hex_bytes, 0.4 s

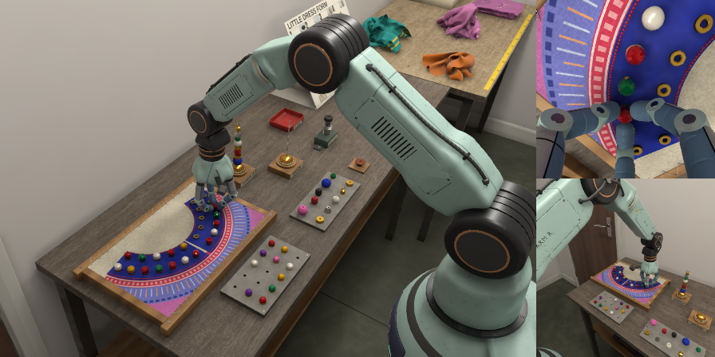R -92 800 896, 1 100 0, -98 1 20, 12, tips 0 -15 145, 12 6 145, -12 6 145. Base. Camera 1646, 3 62 78, 100 -5 0

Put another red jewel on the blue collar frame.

800800800800800800E018007B381285483481F7BA81980F800800800
